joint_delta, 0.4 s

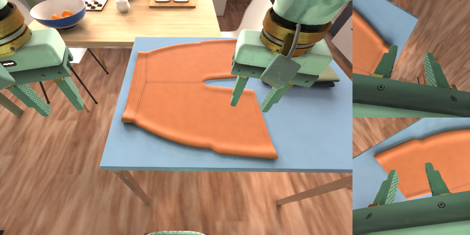R joints 125 41 -91 125 -105 111 -117, 392 -141 230, 0 0 -100, 25 97 0, 47. L joints 110 53 -72 131 -119 132 -133, 375 207 240, 0 0 -100, -25 97 0, 47. Torso joints 231. Base. Head 0 55. Camera 186 0 473, 57 0 -82, 0 -100 0

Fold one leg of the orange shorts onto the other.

R462548486538461481628500 L446477484473444471632500 B500500500
